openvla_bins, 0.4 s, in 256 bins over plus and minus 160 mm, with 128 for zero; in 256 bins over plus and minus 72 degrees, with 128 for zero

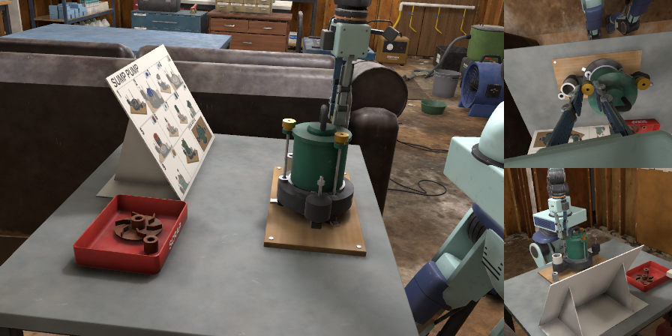R 179 -118 997, -6 91 40, 7 41 -91, 25. Base. Camera 481, 5 -91 -40

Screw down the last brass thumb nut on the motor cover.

128 128 128 127 140 133 75 128 128 128
